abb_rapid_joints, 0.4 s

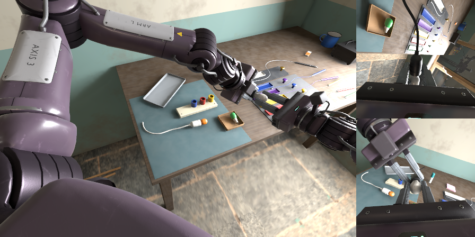R joints 55 44 -63 97 -22 11 -138, 604 13 229, 41 89 -20, 88 -33 33, 26. L joints 113 41 -119 107 -30 -12 45, 617 52 224, 62 -44 -66, 68 -13 72, 27. Torso joints 711. Camera 122 40 614, 54 33 -78, 52 -85 0
T_ROB_R: MoveAbsJ [55.0,44.3,-63.1,96.6,-22.1,11.3,-137.6], vmax, fine, tool0;
T_ROB_R: g_MoveTo 26.0;
T_ROB_L: MoveAbsJ [113.3,41.1,-118.7,106.7,-29.6,-11.6,45.2], vmax, fine, tool0;
T_ROB_L: g_MoveTo 27.1;
Set_torso [711.0];

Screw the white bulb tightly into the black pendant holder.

T_ROB_R: MoveAbsJ [55.1,44.1,-62.7,96.4,-23.0,11.5,-135.6], vmax, fine, tool0;
T_ROB_R: g_MoveTo 18.9;
T_ROB_L: MoveAbsJ [113.2,41.0,-118.7,106.6,-29.6,-11.7,45.3], vmax, fine, tool0;
T_ROB_L: g_MoveTo 0.1;
